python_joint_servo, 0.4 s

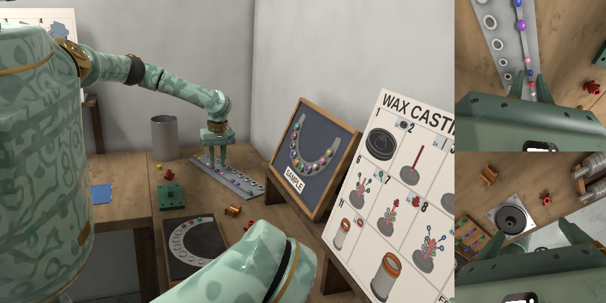R joints 61 59 -58 103 112 -116 81, 456 -341 962, 0 0 -100, -8 -100 0, 110. L joints 50 76 -66 83 107 -82 -48, 402 538 868, -1 -1 -100, -97 -23 1, 25. Torso joints 367. Base. Camera 417 -594 1394, 2 92 -39, 100 -1 1
right.servo_j([1.058, 1.035, -1.013, 1.799, 1.960, -2.028, 1.419])
right.gripper.move(0.110)
left.servo_j([0.880, 1.328, -1.146, 1.443, 1.861, -1.439, -0.834])
left.gripper.move(0.025)
torso.move(0.367)
base.move(0.000, 0.000, 0.000)

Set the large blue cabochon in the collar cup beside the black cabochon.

left.servo_j([0.866, 1.319, -1.148, 1.423, 1.847, -1.409, -0.851])
